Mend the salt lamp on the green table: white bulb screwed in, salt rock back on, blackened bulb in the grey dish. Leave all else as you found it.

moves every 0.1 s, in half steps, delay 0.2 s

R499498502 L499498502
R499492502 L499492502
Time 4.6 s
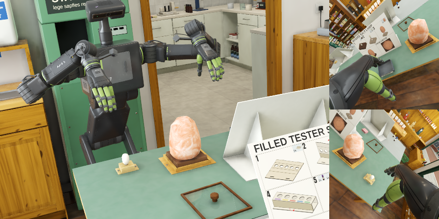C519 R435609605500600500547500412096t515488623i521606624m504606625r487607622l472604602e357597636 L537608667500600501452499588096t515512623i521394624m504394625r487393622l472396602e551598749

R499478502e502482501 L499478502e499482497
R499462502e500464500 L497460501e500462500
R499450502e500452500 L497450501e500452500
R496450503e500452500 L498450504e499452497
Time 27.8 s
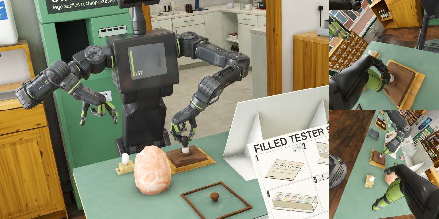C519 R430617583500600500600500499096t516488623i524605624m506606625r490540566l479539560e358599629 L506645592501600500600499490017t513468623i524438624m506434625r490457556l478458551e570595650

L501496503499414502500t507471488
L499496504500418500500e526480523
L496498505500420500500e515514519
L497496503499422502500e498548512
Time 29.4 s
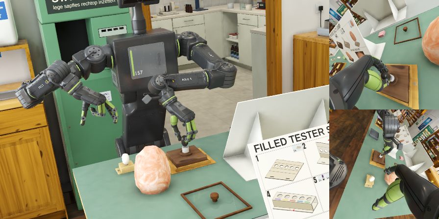C519 R430617583500600500600500499096t516488623i524605624m506606625r490540566l479539560e358599629 L505645591499600499408500539017t516468623i524438624m506434625r490457556l478458551e546593637

L505496504502442501500t500504500i500495500m500495500e457468484
L505498504502482501500t500507500i500493500m500494500r500502503l501502502
L503496503500522500500t500507501i500494501m500497501r500501503l500501503
L503498505500558500500r500502506l501502505e526460504
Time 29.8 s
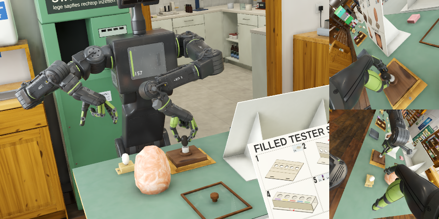C519 R430617583500600500600500499096t516488623i524605624m506606625r490540566l479539560e358599629 L505645590500600500401500488025t515472623i524434624m506430625r490457556l478458551e538584634

L503498505500582500500m500501500l500500504
L502498507500598500500r500500504l500500502e559458521
Re500500500 L500498506500608500500r500500502l500500502
L503496505500612500500t500499500r500500502e582480539
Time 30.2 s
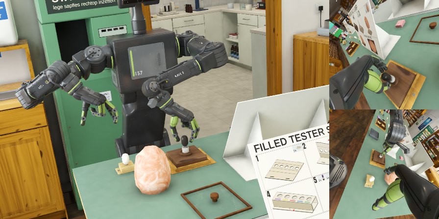C519 R430617583500600500600500499096t516488623i524605624m506606625r490540566l479539560e358600629 L506645591500600500406500534035t515478624i524429625m506428625r490459562l478460556e548576637

L503494503500612500500
L503502505500612500500r500500502l501500501e584490552
L501496504499610502500r500501501
L501496504499602502500r500501501l501500501
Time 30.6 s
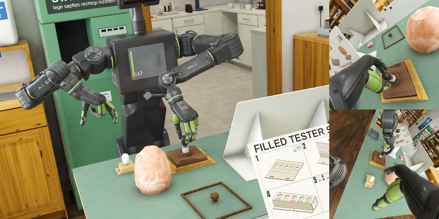C519 R430617583500600500600500499096t516488623i524605624m506606625r490540566l479539560e358600628 L506645591500600500462500593034t515478624i524429625m506429625r490459565l478460558e565572646

L503500503500592500500l500501501e544488539
L504498501500582500500
L504496499499570502500
L503498499499558502500
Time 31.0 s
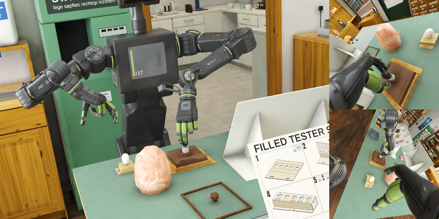C519 R430617583500600500600500499096t516488623i524605624m506606625r490540566l479539560e358599629 L506645592501600501535499594034t515478624i524429625m506429625r490460566l479461559e575569654

L503498499499554502500
L503498499498554499500e510538503
L502498501498560499500e510572501
L501498503500564500500e503590499
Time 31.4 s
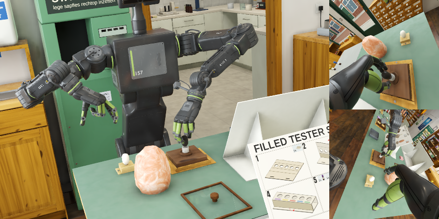C519 R430617583500600500600500499096t516488623i524605624m506606625r490540566l479539560e358599629 L506645591500600501571499570034t515478624i524429625m506429625r490460566l478461559e577571655

L501498503500568500500t500498500i500503500m500502500e490588493
L503500503500576500500t500494500i500506500m500505500
L501500503500586500500t501489498i499505499m500505499r500500499l501500499
L499496502497580501500t500495500i500503500m500505500r501500500l501500500
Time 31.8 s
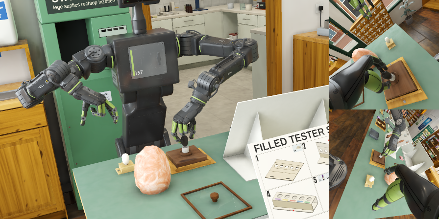C519 R430617583500600500600500499096t516488623i524605624m506606625r490540566l479539560e358599629 L507645591501600500596499529032t515477624i524430625m506430625r490460566l478461559e575587653

L499498504498560499500t500497500i500499500m500498500
L501498504500522500500t500496499i500503499m500502499
L503498505500482500500t501482494i498509497m500508497r499500498l500499498
L503498503500446500500t503470487i498516495m499515494r499500497l500500497
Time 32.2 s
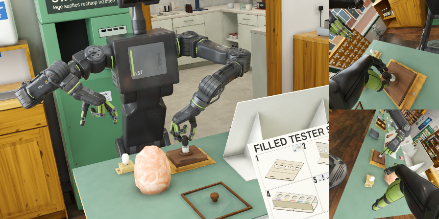C519 R430617583500600500600500499096t516488623i524605624m506606625r490540566l479539560e358599629 L506645591500600500598500479023t516471624i524433625m506433625r491460566l479461559e566590647

L503498503500420500500t504470487i498515495m499514494e549478537
L501496504498416499500t504470487i498516495m500515494r500500497l501500498e547454536
L501496504498424499500m500515494r500500497l501499498
L501496503500430500500l501499498
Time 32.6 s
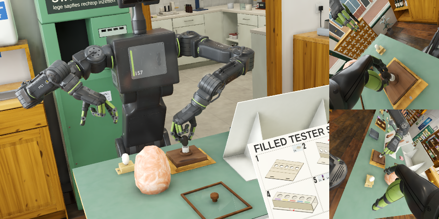C519 R430617583500600500600500499096t516488623i524605624m506606625r490540566l479539560e358599629 L506645591500600500597500523017t515467623i524435624m505435624r490460563l479461557e576586654

L501498503500434500500t503471487r500500497l500500498
L501498504499436502500t503472488i497515495m500514494l500500498e498450499
L501498504501438503500t503473489i498514496m500513495r500499497l500500498
L501498504502438501500t503475490l500499498
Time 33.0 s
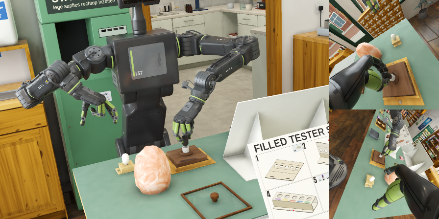C519 R430617583500600500600500499096t516488623i524605624m506606625r490540566l479539560e358599629 L506645591501600500574500568017t515468623i524436625m506435624r490460560l479460554e579576656

L499498504502432501500i498513496m499512495r500499498
L499498504500420500500t503476491r500499499l500499499
L499498502500412500500t503477491i497512496r500499499l500499499e465512466
L499498502500400500500r500499499
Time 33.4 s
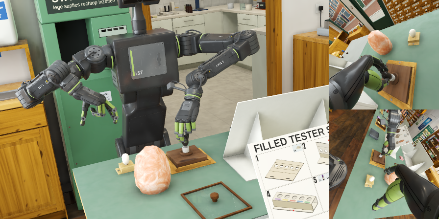C519 R430617583500600500600500499096t516488623i524605624m506606625r490540566l479539560e358599629 L506644592500600501534499594018t515468623i524436625m506435624r490459557l478459552e576576654

L500498500500392500500t503478491m500511496r499499499e430512444
L502498501500388500500r499498499
L502498501501388498500
L502498501503386499500t503476491e408522452
